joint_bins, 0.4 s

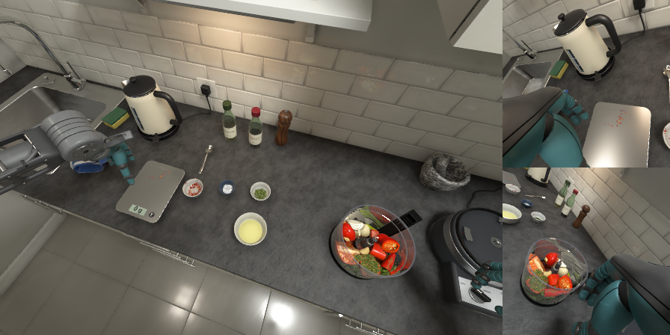R joints -31 38 59 137 81 -94 -19, 302 -443 248, 0 0 -100, 91 42 0, 31, tips 15 24 125, 24 70 126, 6 70 126, -10 40 66. L joints 100 77 -106 113 65 -76 75, 501 400 199, -18 -11 -98, -81 -55 21, 86, tips 15 4 124, 23 -97 125, 6 -97 125, -10 -40 66. Torso joints 564. Base. Head 8 58. Camera 228 10 724, 53 7 -85, 14 -99 0

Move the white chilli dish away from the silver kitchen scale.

done
